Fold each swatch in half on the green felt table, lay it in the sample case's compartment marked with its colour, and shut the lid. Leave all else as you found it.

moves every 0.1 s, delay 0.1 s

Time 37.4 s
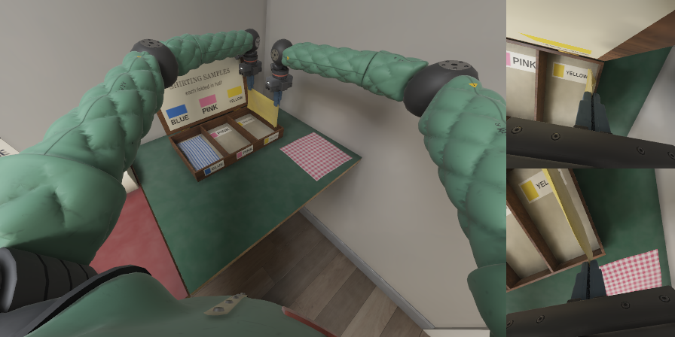C549 R523616446500600500588500547002e598549342 L491617487500600500579500561002e429547376 E513548

R496532495 L495530495
R492531492500498500500 L491531491
R487527488500496500500 L486527487
R483524485500495500500 L483524485501501499500e491518500
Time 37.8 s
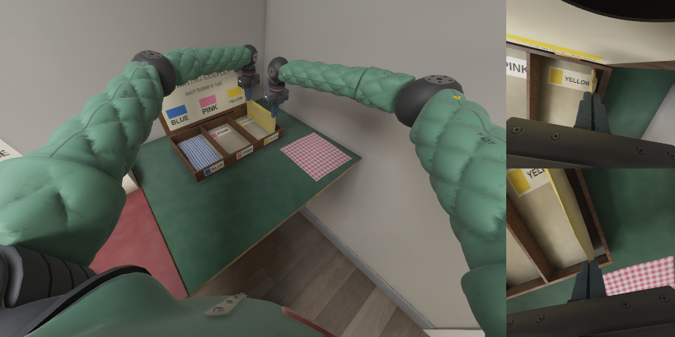C549 R520630443500600500587500550002e597556342 L488631484499600500579500561002e422553375 E513548

R482523483500495500500 L481522483e489516500
R482522484501495500500 L482521483500500500500e492515499
R483521485500495500500 L483520484e494519500
R484519485500496500500 L484519485e493517498
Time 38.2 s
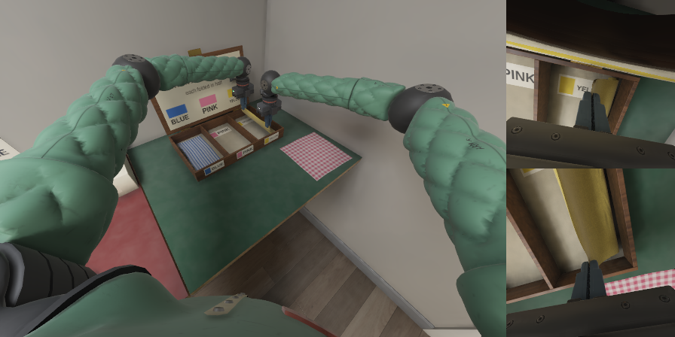C549 R512640437500600500582500557002e595561343 L480640478500600500579500561002e411555374 E513548

R485520485500496500500 L484519486e496517500
R486515488500496500500 L486515488
R489512490 L488512489
R492507492500499500516 L493507492500500500516
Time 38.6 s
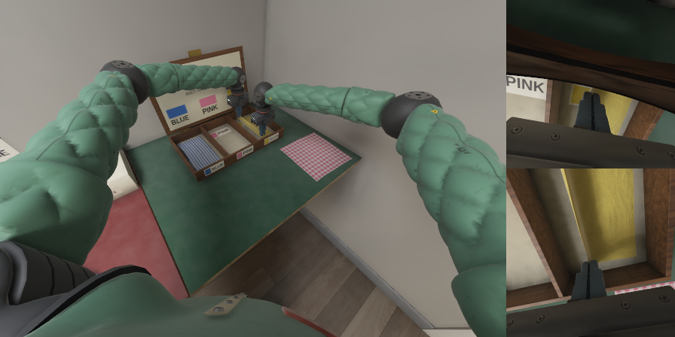C549 R506648432501600500580500561002e593565343 L474648474500600500579500561002e403557372 E513548

R497503495 L497502495
L500499498
hold
hold
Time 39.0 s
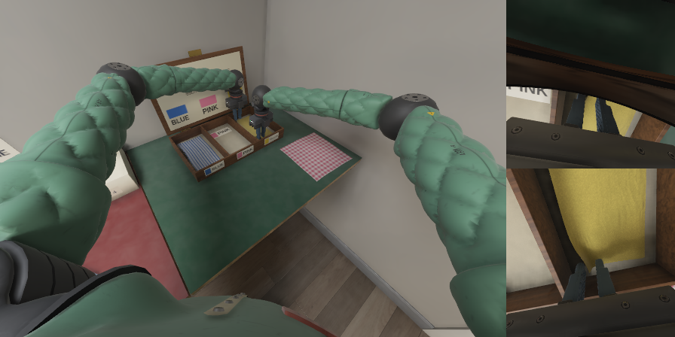C549 R505649431501600500579500561018e593566343 L473649473500600500579500561018e402558372 E513548

hold
hold
hold
R500495498 L499495497
R499490497500500501500 L499491497
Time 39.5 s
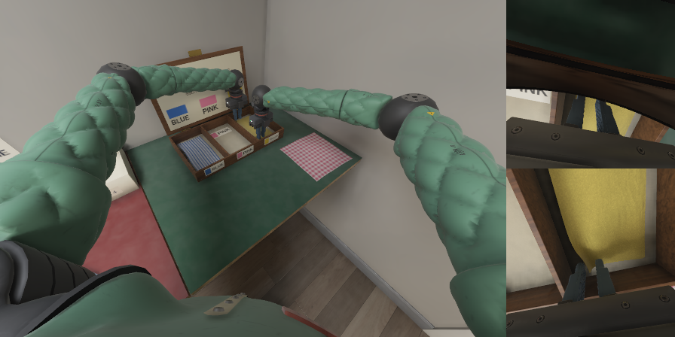C549 R505649431501600500579500561018e593565343 L473649473500600500579500561018e402557371 E513548

R498480497 L498480497
R499471496500499501500 L499470496
R503462495 L503462494
R511460493501500500516 L510460492500499500516e511488503
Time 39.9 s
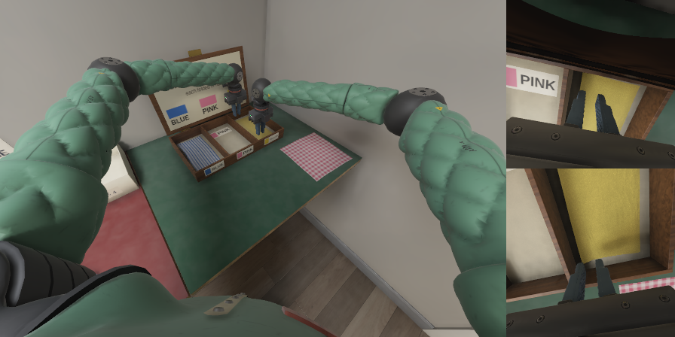C549 R505638430499600500579501562018e596560343 L473638471500600500579500561018e399552370 E513548

R523466488 L524465487500500500500e518488505
R535476482 L536475483e524492506
R543488478499501500500 L544488479499501501500
R547495476 L549494477500501500500
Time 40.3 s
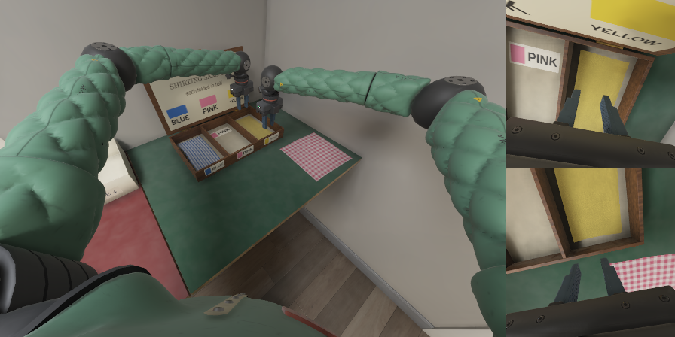C549 R518628424500600501579500561034e611553338 L486628465500600500579500561034e403545372 E513548

R548500474499502500500 L550501475500502500500e534507509
R547500474500502500500e538501479 L549501476500502500500e534506507
R547501474500502500500e537501478 L550500475500502500500e538507508
R548501473 L550501475e539508507
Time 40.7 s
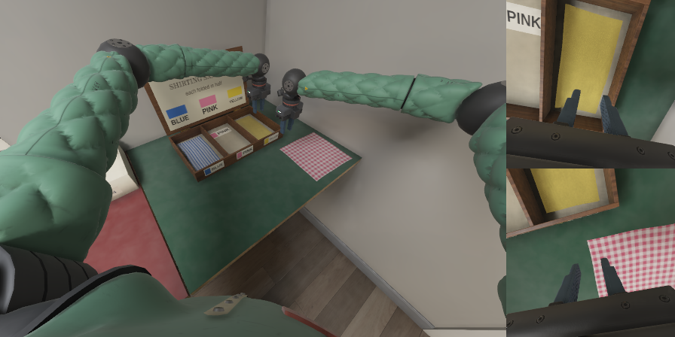C549 R538628413499600501581500559034e630552327 L507629455500600500581500559034e412545374 E513548

R548502473499502500500 L550502475500502500500e541510507
R548502474500502500500 L551502475500502500500e542511506
R549503474500502500500 L551503475500502500500e543512505
R548504475 L550504476e545510504
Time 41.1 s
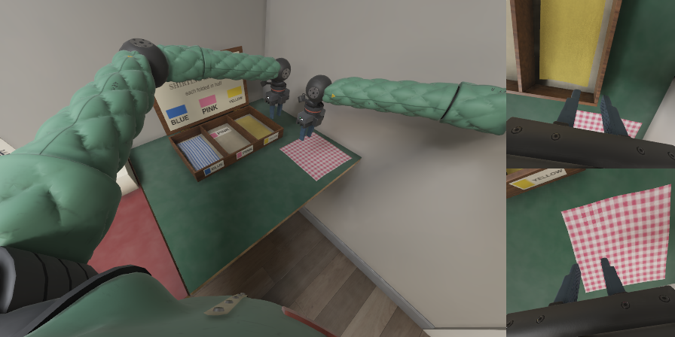C549 R558630402499600501582500557034e647552313 L529630445499600500582500557034e425545376 E513548

R546509475 L547508477e545513503
R545512476499501500500 L545511477500501499500e544516502
R543515477499502499500 L543515477e544518501
R539514480500502499500 L539514479
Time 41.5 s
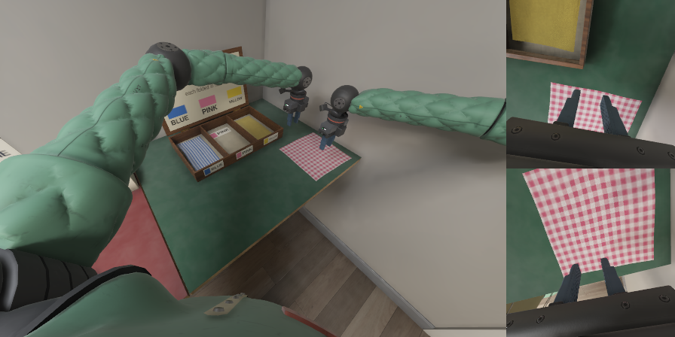C549 R578635392499600500583501555034e660554299 L548636436500600500583500556034e440548377 E513548

R529511485500502500500 L529511484
R518507489500502500500 L518507489
R508502494 L508502495
hold
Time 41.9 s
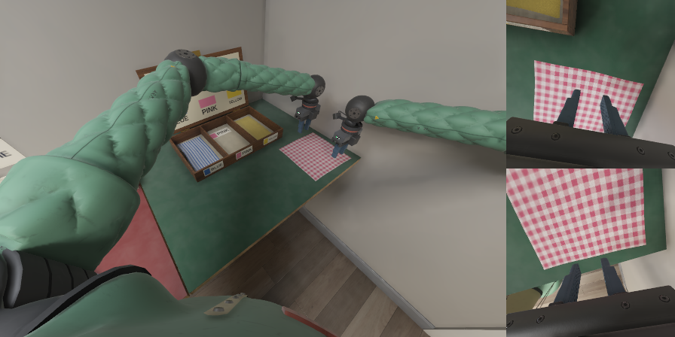C548 R587640388499600500585500553034e665556292 L558640431500600500583500556034e446552377 E513548

hold
hold
hold
hold
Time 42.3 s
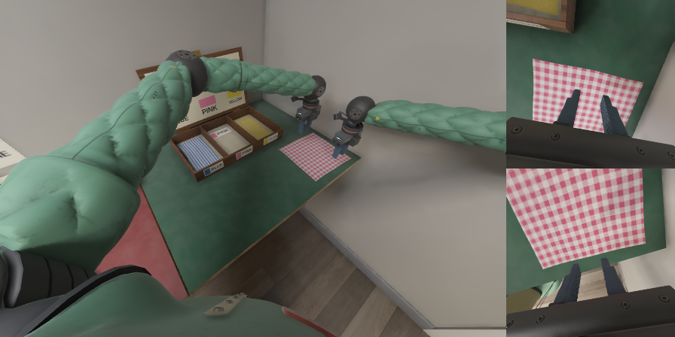C548 R587640388499600500585500553034e665556292 L558640431500600500583500556034e447552377 E513548

R498498500 L498498499
R497498500 L497498499
hold
hold
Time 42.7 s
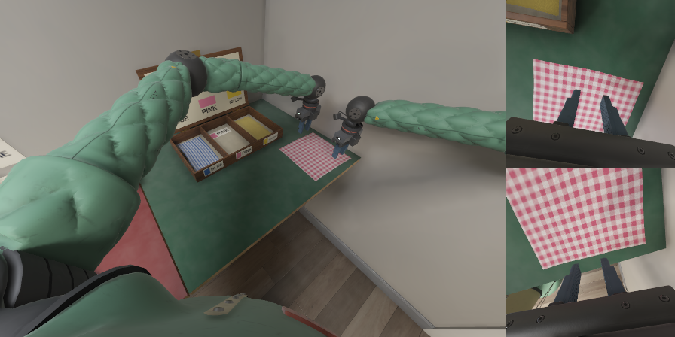C548 R587640388499600500585500553034e665556292 L557640431500600500583500556034e446552377 E513548

hold
R499508499 L498507499
R498518499 L497517499500499500500
R498529499 L497529499e514523499
